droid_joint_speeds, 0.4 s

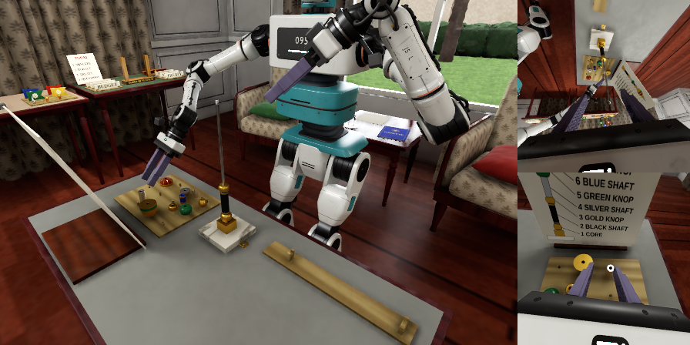R joints 48 54 -77 98 20 -52 -106, 584 -314 102, 67 -8 -73, -13 -99 0, 47. L joints 52 44 -14 116 95 -98 -13, 443 150 451, 25 -68 -69, 94 34 0, 80. Torso joints 362. Camera 966 573 604, -64 -60 -48, -68 73 -1

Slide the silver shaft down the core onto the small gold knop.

[-0.05, -0.07, 0.00, -0.25, -0.06, 0.13, 0.04, 0.63, 0.00, 0.00, 0.00, 0.00, 0.00, 0.00, 0.00, 0.38, 0.000]
